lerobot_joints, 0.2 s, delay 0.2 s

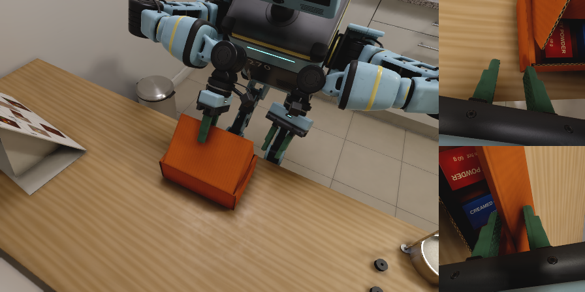R joints 143 18 -92 102 -107 86 -6, 578 -24 945, 57 1 -82, 82 0 57, 30. L joints 150 46 -104 134 -113 74 81, 501 145 908, 61 -11 -78, -20 -98 -2, 32. Torso joints 272. Base. Camera 965 204 1474, -56 -27 -78, -47 88 4
{"right_j1.pos": 143.5, "right_j2.pos": 18.1, "right_j3.pos": -92.1, "right_j4.pos": 101.7, "right_j5.pos": -106.7, "right_j6.pos": 85.8, "right_j7.pos": -5.8, "right_grip.pos": 27, "left_j1.pos": 150.5, "left_j2.pos": 45.6, "left_j3.pos": -103.9, "left_j4.pos": 133.9, "left_j5.pos": -112.8, "left_j6.pos": 73.6, "left_j7.pos": 81.5, "left_grip.pos": 29, "t1.pos": 271.6, "forward.pos": 0.0, "left.pos": 0.0, "turn_left.pos": 0.0}

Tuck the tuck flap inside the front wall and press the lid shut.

{"right_j1.pos": 141.8, "right_j2.pos": 18.8, "right_j3.pos": -98.5, "right_j4.pos": 114.2, "right_j5.pos": -126.0, "right_j6.pos": 85.2, "right_j7.pos": 8.3, "right_grip.pos": 26, "left_j1.pos": 151.1, "left_j2.pos": 52.1, "left_j3.pos": -100.5, "left_j4.pos": 125.7, "left_j5.pos": -89.5, "left_j6.pos": 74.3, "left_j7.pos": 53.1, "left_grip.pos": 35, "t1.pos": 271.8, "forward.pos": 0.3, "left.pos": 0.0, "turn_left.pos": 0.0}
